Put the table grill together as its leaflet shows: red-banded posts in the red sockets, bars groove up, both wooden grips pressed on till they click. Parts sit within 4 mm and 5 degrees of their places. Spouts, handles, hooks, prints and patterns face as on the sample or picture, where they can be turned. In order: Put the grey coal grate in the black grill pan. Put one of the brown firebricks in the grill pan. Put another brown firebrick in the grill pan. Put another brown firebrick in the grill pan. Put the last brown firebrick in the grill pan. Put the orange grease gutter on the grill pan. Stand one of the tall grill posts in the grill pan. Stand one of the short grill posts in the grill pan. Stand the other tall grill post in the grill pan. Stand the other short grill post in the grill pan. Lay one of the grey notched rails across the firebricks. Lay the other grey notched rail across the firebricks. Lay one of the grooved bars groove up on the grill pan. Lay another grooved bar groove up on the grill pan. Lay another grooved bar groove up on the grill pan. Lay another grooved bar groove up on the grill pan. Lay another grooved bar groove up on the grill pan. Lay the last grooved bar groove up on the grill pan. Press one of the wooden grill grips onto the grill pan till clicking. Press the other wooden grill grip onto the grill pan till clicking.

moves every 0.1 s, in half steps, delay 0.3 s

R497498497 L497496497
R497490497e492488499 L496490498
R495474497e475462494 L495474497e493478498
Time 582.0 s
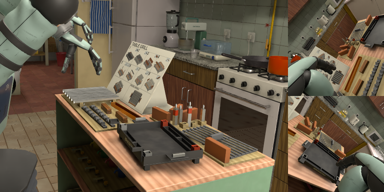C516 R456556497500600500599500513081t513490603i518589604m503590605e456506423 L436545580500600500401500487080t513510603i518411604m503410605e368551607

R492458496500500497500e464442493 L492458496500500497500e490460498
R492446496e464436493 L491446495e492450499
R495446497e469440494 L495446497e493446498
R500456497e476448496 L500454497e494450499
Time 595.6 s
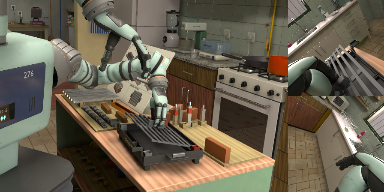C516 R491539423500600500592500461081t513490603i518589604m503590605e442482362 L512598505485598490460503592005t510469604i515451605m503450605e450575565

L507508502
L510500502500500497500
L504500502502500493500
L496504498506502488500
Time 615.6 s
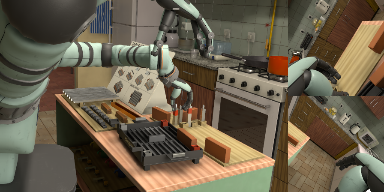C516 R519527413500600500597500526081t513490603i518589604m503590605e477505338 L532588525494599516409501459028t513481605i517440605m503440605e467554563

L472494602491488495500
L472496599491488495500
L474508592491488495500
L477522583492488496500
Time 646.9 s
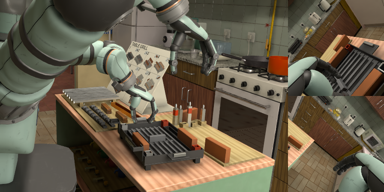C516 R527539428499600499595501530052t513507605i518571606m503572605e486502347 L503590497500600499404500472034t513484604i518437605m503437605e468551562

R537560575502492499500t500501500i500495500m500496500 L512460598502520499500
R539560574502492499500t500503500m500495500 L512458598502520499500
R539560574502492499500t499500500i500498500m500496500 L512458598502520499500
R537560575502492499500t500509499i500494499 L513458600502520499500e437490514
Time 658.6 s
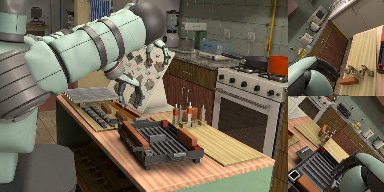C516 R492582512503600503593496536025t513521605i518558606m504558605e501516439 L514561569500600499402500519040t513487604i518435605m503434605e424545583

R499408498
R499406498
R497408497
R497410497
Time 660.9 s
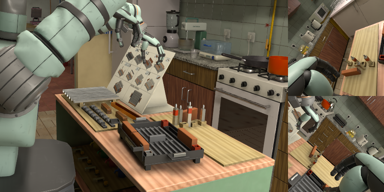C516 R487537524503600503593496538025t513521605i518558606m504558605e487492440 L507561582500600499401500517040t513487604i518435605m503434605e419545593

B496559515
B496562515
R497498500 B496565516
B495567517
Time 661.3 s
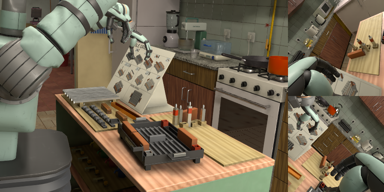C516 R477537548503600503591496541025t513521605i518558606m504558605e480492463 L495561607500600499401500513040t513487604i518435605m503434605e406545613

B495567517
B495566517
B495565516
B496564516
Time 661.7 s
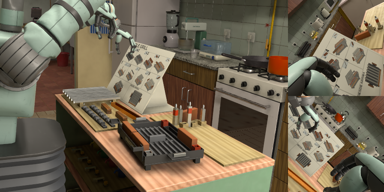C516 R462538579503600503589496546025t513521605i518558606m504558605e470492493 L477561639500600499400500508040t513487604i518435605m503434605e389545639

B496561515
B496556514
B496551513
B497546512
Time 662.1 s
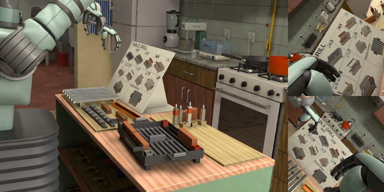C516 R446537608503600503586496550025t513521605i518558606m504558605e459492523 L458561668500600499400500503040t513487604i518435605m503434605e370545665

B498540510
B498533508
B498526506
B499518505
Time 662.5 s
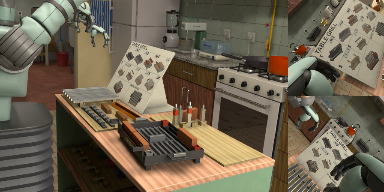C516 R432537630503600503585496553025t513521605i518558606m504558605e448492546 L442561691501600499400501499040t513487604i518435605m503434605e353545685

B499510503
hold
hold
hold
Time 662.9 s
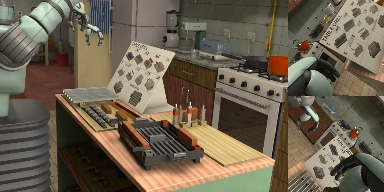C516 R425538640502600503584496555025t513521605i518558606m504558605e442492558 L434561701501600499400501498040t513487604i518435605m503434605e345545695

hold
hold
hold
hold
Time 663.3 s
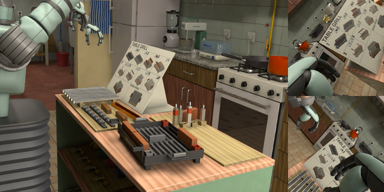C516 R426537639502600503584496555025t513521605i518558606m504558605e442492559 L435561700500600499400500498040t513487604i518435605m503434605e344545695

hold
hold
hold
R512502490500504500500t500498500i500502500m500502500
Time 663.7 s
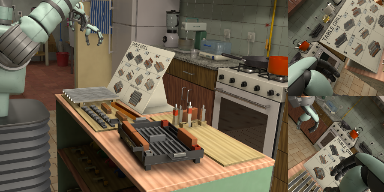C516 R425538640502600503584496555025t513521605i518558606m504558605e441492559 L434561701500600499400500498040t513487604i518435605m503434605e344545695

R529508482503510500500
R552514469503518500500
R570520456503524500500
R582524449504526499500
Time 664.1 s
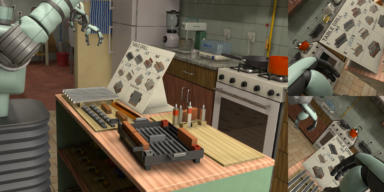C516 R428538639502600503585496553026t513520605i518559606m504559605e442492559 L434561701500600499400500498040t513487604i518435605m503434605e344545695

R588526447506528501500
R590528449506530501500
R590528449504530499500
R588528447504530499500e538522462
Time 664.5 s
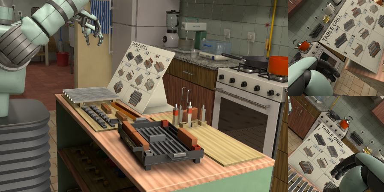C516 R444544630503600506593495537029t512519605i518560606m504560606e450493551 L434561701500600499400500498040t513487604i518435605m503434605e344545695

R588528447504530499500e538526462
R590526449504530499500
R590526449504530499500
R590528449504530499500
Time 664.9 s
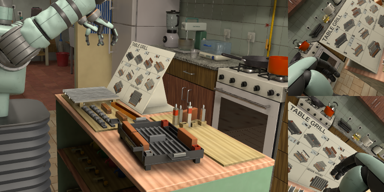C516 R464550619504599510599494515029t512519605i518560606m504560606e460497541 L434561701500600499400500498040t513487604i518435605m503434605e344545695

R588528450504530499500
R587528448504530499500
R590526449504530499500
R590528449506530501500
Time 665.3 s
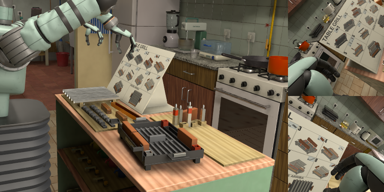C516 R484557609507599512599494492029t512519605i518560606m504560606e466502532 L434561701500600499400500498040t513487604i518435605m503434605e344545695

R588528447506530501500
R588526447504528499500
R590526449504530499500
R588528450504530499500
